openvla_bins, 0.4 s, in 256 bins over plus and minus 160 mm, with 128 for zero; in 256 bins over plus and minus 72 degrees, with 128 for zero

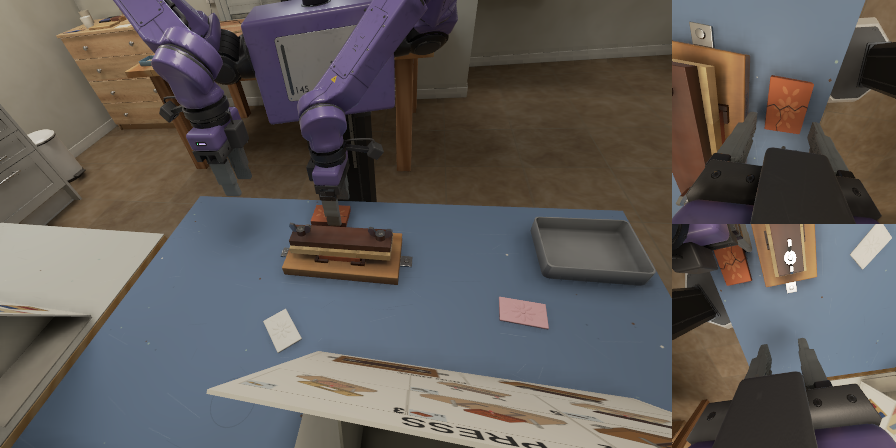R -183 -80 619, 14 71 69, -21 70 -68, 40. L 5 -38 722, 14 71 69, 22 -70 68, 74. Base. Camera 508, -14 -71 -69

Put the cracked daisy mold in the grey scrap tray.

128 128 128 128 128 128 109 129 136 135 128 128 128 201 128 128 128
